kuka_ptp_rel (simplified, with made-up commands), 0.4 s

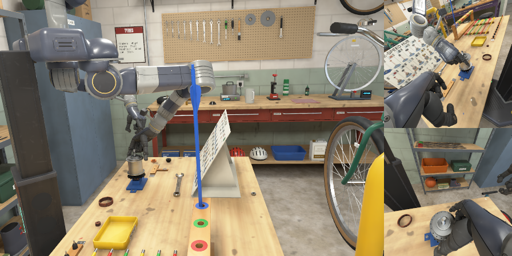R joints 20 87 -120 95 129 -52 -43, 263 -12 986, -42 -25 -87, -26 95 -14, 65, tips 15 -8 124, 15 101 125, 6 44 74, -10 40 66, -21 40 59. L joints 70 79 -104 103 115 -65 -51, 346 181 1031, -27 -5 -96, -18 98 0, 22, tips 16 -21 107, 16 -73 108, 7 -43 74, -10 -40 66, -22 -39 60. Torso joints 711. Base. Camera -221 -1005 1393, 60 76 -26, 78 -63 -3

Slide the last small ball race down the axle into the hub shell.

R: PTP_REL {A1 3.14, A2 -5.13, A3 2.29, A4 -9.36, A5 7.62, A6 -8.53, A7 -0.52}
R: GRIP(67.3)
R: SET_thumb({thumb_x 0.0, thumb_y -1.1, thumb_z 0.0})
R: SET_index({index_x 0.9, index_y 1.3, index_z -0.1})
L: PTP_REL {A1 -4.34, A2 -7.66, A3 -4.34, A4 -13.72, A5 -2.36, A6 6.97, A7 -1.32}
L: GRIP(22.7)
SET_torso({t1 1.6})
